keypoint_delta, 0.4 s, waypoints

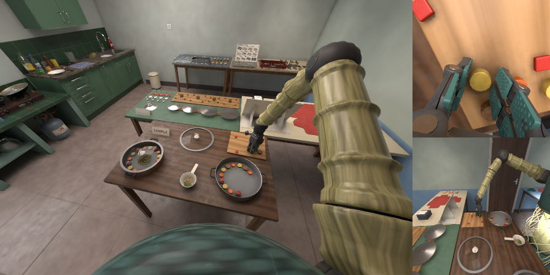R 339 762 671, 0 100 -1, 77 0 64, 38. Camera 803, 0 69 72, 100 0 0

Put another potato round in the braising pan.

R500501500510500509491500493
